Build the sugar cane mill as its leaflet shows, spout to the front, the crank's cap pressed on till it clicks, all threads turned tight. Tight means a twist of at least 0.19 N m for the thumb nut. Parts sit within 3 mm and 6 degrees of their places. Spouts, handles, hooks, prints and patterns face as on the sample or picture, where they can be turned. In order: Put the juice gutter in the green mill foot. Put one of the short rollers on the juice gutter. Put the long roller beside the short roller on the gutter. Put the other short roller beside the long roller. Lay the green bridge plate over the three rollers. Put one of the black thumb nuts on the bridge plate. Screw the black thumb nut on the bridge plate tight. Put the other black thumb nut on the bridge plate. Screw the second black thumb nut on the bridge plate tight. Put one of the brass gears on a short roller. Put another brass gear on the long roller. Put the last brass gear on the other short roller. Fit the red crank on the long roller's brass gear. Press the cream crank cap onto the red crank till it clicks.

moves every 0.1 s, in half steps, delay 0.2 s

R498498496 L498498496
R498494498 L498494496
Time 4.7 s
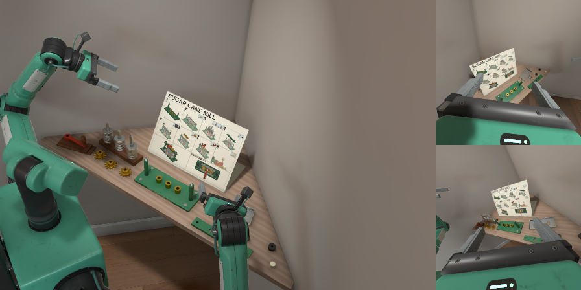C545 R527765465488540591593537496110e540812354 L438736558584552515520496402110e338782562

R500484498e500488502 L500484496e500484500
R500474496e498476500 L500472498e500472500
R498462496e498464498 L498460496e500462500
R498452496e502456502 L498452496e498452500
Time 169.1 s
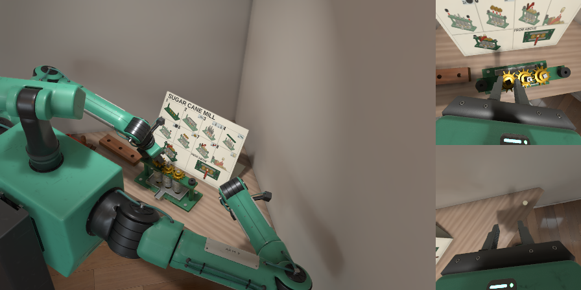C545 R560818473541591507520499402041e567751382 L474822548531591526564500423025e372754569

L496508498
L498508500
L498508500
L498508500
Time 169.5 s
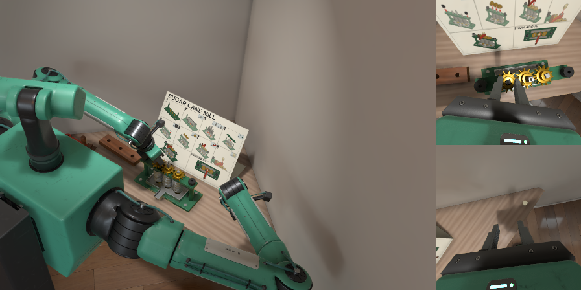C545 R560818473541591507520499402041e567751382 L474824548531591526564500423025e372755569

hold
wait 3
L496500500
hold
hold
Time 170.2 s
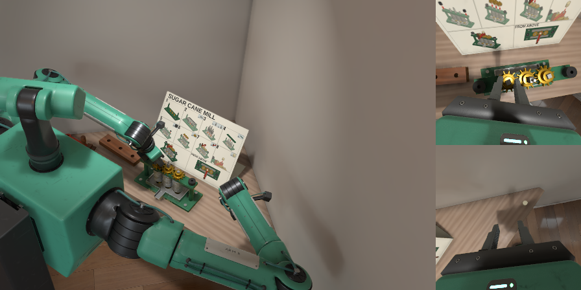C545 R560818473541591508520499402041e567751382 L474826548531591526564500423025e372756569

L496500500500500500514
L496498500
hold
hold
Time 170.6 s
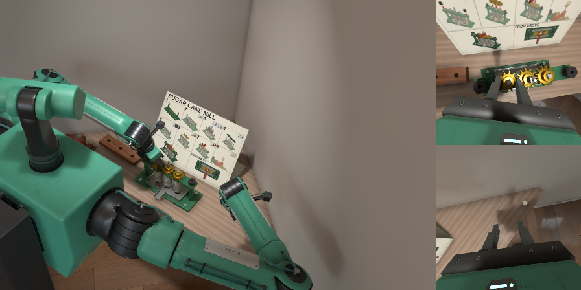C545 R560818472541591508520499402041e567751382 L473826548531591526564500423039e372756569

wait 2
L496480500
L490462504500498500500e496476506
L469464515502486500500e478476507
L445474527502476498500e456486504
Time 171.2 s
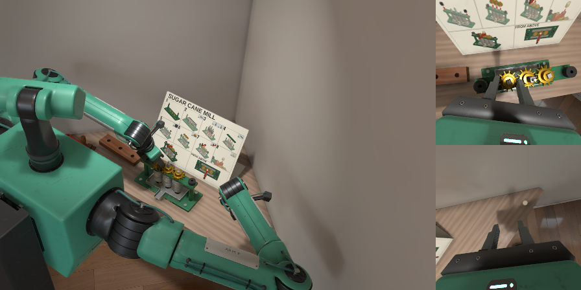C545 R560818473541591508520499402041e567751382 L473825548531591526564500423039e372756569

L428488539502470498500e440496501
L420498542502466498500e436502497
L418506542502464498500e434502495
L418512540502466498500e436504491
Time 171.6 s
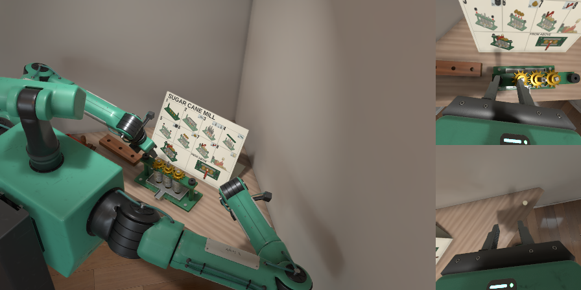C545 R560818472540591508520499402041e567751382 L463819554527591532576501435039e363752570

L420514542504466498500e438504489
L420514542504466500503e445506487
L418516540502466500500e443506485
L418516540504464500500e445498487
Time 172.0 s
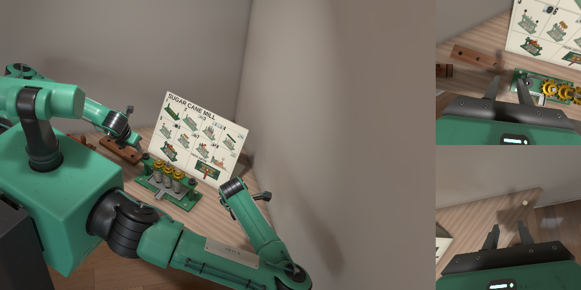C545 R560818473541591508520499402041e567750382 L445821563519590540590500457039e347752568

L418516540504464500500
L418516540504466500500
L418516540504466500500
L418516540504466500500
